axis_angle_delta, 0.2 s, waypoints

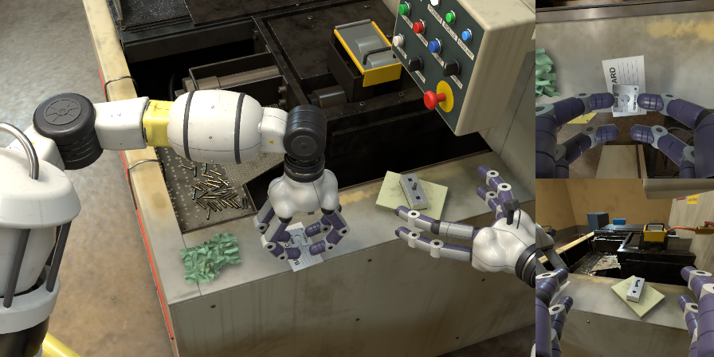R 970 -276 951, 41 88 -26, 91 -42 -1, 202, tips 29 -117 234, 29 117 235, -29 117 234, -29 -117 234. L 756 -33 838, -9 -7 -99, 76 -65 -2, 35, tips 29 31 211, 29 -29 211, -29 -22 208, -29 23 208. Camera -37 -477 2101, 55 37 -75, 56 -83 0

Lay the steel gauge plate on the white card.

right position: 0.0 0.0 0.0; rotation: -0.51 -0.37 -0.78 0.1; middle: 0.0 0.1 0.0; ring: 0.0 -0.1 0.0
left position: 0.2 -0.1 -0.9; rotation: -0.40 -0.91 0.14 1.4; gripper: 2.0; thumb: 0.0 -0.4 -0.1; index: 0.0 0.7 -0.3; middle: 0.0 0.0 0.0; ring: 0.0 0.0 0.0
